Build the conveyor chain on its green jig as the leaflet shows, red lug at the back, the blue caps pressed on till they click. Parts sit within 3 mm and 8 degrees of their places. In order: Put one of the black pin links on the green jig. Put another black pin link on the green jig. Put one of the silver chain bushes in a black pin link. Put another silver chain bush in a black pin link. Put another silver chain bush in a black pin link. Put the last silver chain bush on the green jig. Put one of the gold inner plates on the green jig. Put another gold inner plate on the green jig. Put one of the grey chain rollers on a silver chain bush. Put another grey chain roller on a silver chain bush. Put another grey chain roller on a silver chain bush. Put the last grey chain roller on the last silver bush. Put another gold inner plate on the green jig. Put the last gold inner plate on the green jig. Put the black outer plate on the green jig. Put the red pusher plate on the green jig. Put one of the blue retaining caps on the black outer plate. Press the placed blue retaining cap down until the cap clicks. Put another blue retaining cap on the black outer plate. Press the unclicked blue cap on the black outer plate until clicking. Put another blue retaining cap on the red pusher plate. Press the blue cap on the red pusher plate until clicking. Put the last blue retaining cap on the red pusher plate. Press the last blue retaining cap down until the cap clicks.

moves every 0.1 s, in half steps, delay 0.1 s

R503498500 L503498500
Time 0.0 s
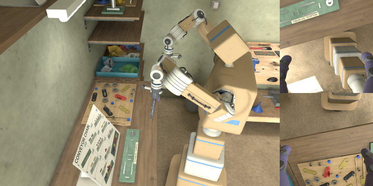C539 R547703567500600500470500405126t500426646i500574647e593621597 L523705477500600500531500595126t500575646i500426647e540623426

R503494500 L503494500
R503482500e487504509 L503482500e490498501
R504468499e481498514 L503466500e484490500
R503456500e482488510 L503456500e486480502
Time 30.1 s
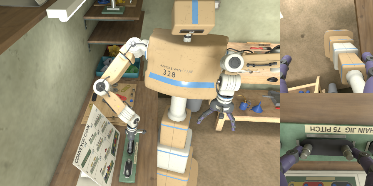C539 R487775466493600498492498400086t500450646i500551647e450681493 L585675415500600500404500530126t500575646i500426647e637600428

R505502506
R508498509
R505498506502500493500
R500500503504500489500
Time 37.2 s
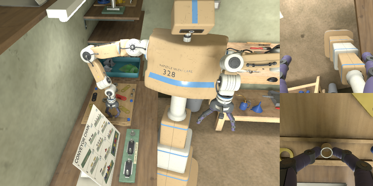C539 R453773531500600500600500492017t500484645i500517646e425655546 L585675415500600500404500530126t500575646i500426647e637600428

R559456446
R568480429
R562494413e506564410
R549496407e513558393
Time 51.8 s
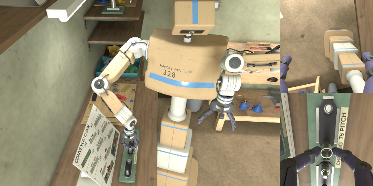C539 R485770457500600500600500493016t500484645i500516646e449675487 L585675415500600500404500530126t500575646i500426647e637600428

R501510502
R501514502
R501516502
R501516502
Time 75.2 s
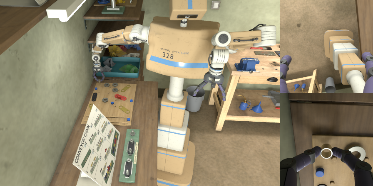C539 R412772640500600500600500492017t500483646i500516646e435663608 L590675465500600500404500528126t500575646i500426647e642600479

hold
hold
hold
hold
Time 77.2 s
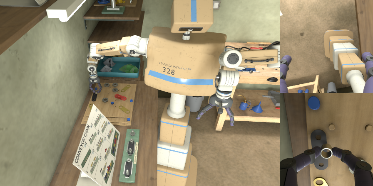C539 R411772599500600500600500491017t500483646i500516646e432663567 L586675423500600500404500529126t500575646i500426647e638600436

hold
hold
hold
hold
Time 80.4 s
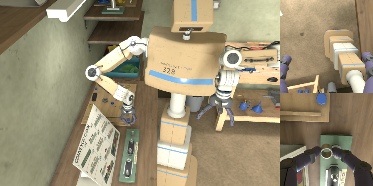C539 R484764501500600500600500492017t500483646i500516646e436677518 L586675423500600500404500529126t500575646i500426647e638600437

R528504468e524500439
R518506479e518500463
R511506488
R507502496
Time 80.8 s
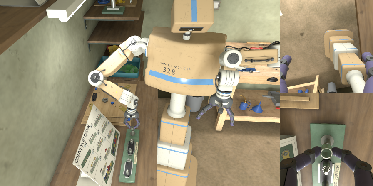C539 R488766495500600500600500492017t500483646i500516646e440678509 L586675423500600500404500529126t500575646i500426647e638600437

hold
hold
hold
R501508502
R500518500
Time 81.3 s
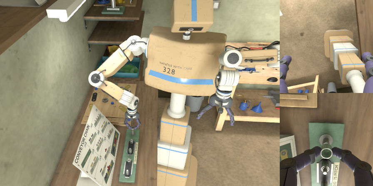C539 R488766495500600500600500492017t500483646i500516646e440678509 L586675423500600500404500529126t500575646i500426647e638600437

R498520501
R500520503
R500516503
R501510502
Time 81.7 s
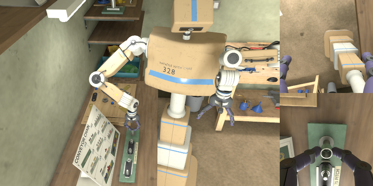C539 R488771495500600500600500492017t500483646i500516646e441680511 L586675423500600500404500529126t500575646i500426647e638600437

R501512502
R501518502
R501518502i500485495
R501512502
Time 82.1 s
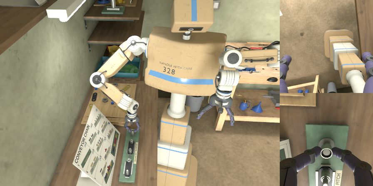C539 R488775495500600500600500492017t500483646i500516646e442682512 L586675423500600500404500529126t500575646i500426647e638600437

hold
R501500502
hold
hold
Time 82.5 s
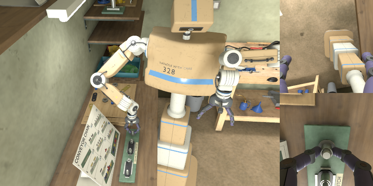C539 R488777495500600500600500492017t500483646i500517647e442682512 L586675423500600500404500529126t500575646i500426647e638600437

Rt500508497i500488496
Rt500503499i500496499
R501496502t500499500i500501500
Rt500497500i500503500
Rt500496500i500504500
hold
Rt500498500
Rt500499500
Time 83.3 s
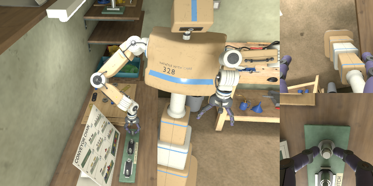C539 R488776495500600500600500492027t500478646i500521647e442682512 L586675423500600500404500529126t500575646i500426647e638600437

Rt500499500
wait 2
R501474502
R500452503500502500500
R487448509499510498500
R470452518500520497500t500497500i500503500
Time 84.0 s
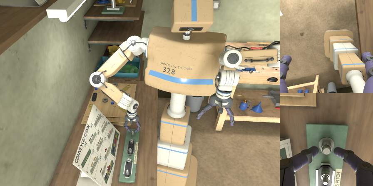C539 R488771495500600500600500492027t500478646i500521647e441680512 L586675423500600500404500529126t500575646i500426647e638600437

R456466525500530494500
R448484529499534493500
R445494532498536494500
R444496533498536494500
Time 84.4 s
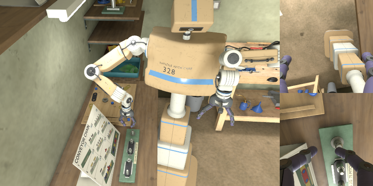C539 R479765499504600499596496472033t500475646i500524647e432673522 L586675423500600500404500529126t500575646i500426647e638600437

R447498530496536493500
R447498530496536493500
R445496532495536494500
R445496532495536494500
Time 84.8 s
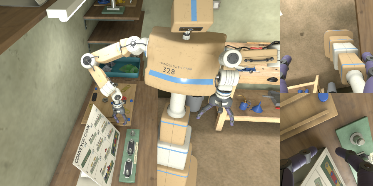C539 R465765507508600495582490444033t500475646i500524647e425660542 L586675423500600500404500529126t500575646i500426647e638600437

R445498532495536494500
R445498532495536497500
R448496532495534497500
R447496533493536495500
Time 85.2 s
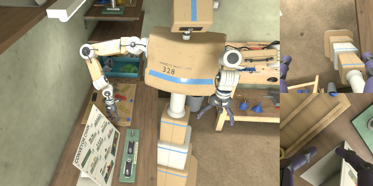C539 R453765513509599489564486424033t500475646i500524647e424651551 L586675423500600500404500529126t500575646i500426647e638600437

R447498533493536495500
R448498532493536498500
R448496532493536498500
R447496533493536498500
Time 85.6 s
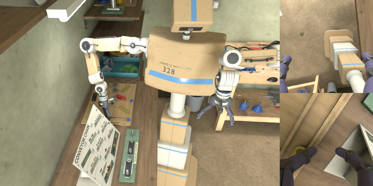C539 R442765519508598483544481412033t500475646i500524647e425646555 L586675423500600500404500529126t500575646i500426647e638600437

R448498532493536498500
R448498532493536498500
R448500532492536499500
R453502531493534501500
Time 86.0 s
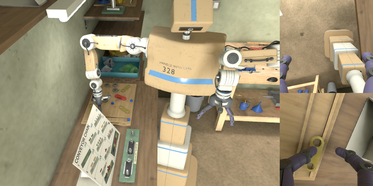C539 R430765525505597476517476405033t500475646i500524647e425642558 L586675423500600500404500529126t500575646i500426647e638600436

R460506524494528500500
R475508517496520501500
R489506509498510501500
R498500504498504501500
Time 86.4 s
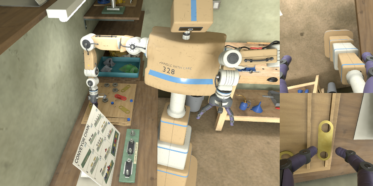C539 R421766530499596472497472404033t500475646i500524647e425643559 L586675423500600500404500529126t500575646i500426647e638600436

hold
hold
hold
hold
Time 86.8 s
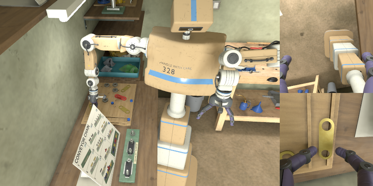C539 R420767531498596471495471404033t500475646i500524647e425644559 L586675423500600500404500529126t500575646i500426647e638600436

R503512497498500501500
R505526493
R505534490496500501500
R502536487
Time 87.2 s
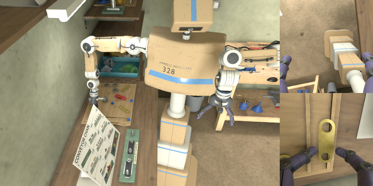C539 R421771529498595470495470405033t500475646i500524647e425647558 L586675423500600500404500529126t500575646i500426647e638600436

R501530492
R502518496
R503508497
hold
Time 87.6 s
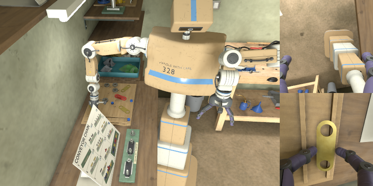C539 R420777528498595469495469405033t500475646i500524647e426654555 L586675423500600500404500529126t500575646i500426647e638600436

hold
Rt500505500i500493499
Rt500502500i500496499
Rt500509497i500485495
Rt500513495i500480492
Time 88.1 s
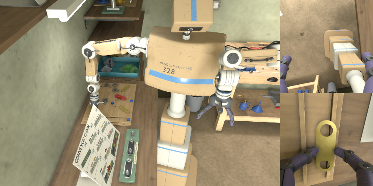C539 R420777527498595469495469405026t500478646i500520646e426654555 L586675423500600500404500529126t500575646i500426647e638600436

Rt500510497i500486495
Rt500509497i500487495
Rt500510497i500485495
Rt500511496i500484494
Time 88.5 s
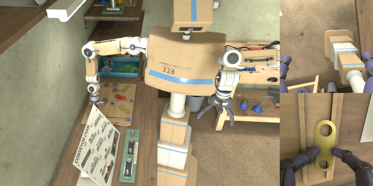C539 R420777527498595469495469405019t500481645i500517645e426654555 L586675423500600500404500529126t500575646i500426647e638600436

Ri500483493
Rt500512495i500481492
hold
Rt500514495i500479491
R504494502t500515494i500478490
R504478502i500477489
R506458500501494502500t500517493i500476489
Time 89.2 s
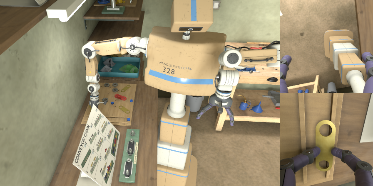C539 R421777527498595469495469405019t500481645i500516645e426654555 L586675423500600500404500529126t500575646i500426647e638600436

R530442495503482500500i500475488
R560438487506470500500t500518492i500474487
R582458481507464499500t500519491i500473486
R596480479508462501500t500520491i500472485
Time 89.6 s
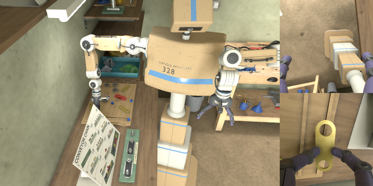C539 R432765525503596473514473405019t500481645i500516645e425643558 L586675423500600500404500529126t500575646i500426647e638600437

R602492477507464502500t500521491i500471485
R605496477507464502500
R606496479507462502500
R604496476507462502500
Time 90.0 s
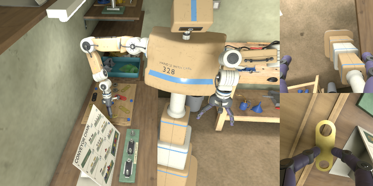C539 R454764520508598480541478411019t500481645i500516645e425649556 L586675423500600500404500529126t500575646i500426647e638600436

R600498466507464502500e500556455
R594498452507464502500
R578496437507464505500
R565496422507464505500
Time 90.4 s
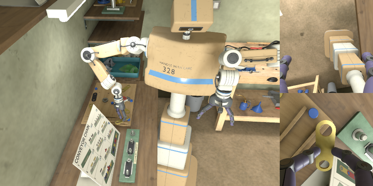C539 R474764510510599487564484425019t500481645i500517646e426662543 L586675423500600500404500529126t500575646i500426647e638600436

R546498407507464505500
R528498404505464506500
R520496398505464506500
R515498396507464508500e543512385
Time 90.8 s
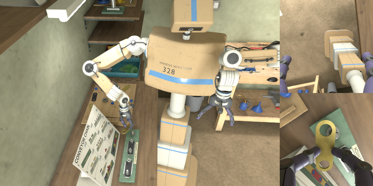C539 R481764492509599492581488443019t500481645i500517646e430670525 L586675423500600500404500529126t500575646i500426647e638600437

R514498397505464509500e548504391
R512496399504464507500e552498401
R513496406502468506500
R511496416501470507500
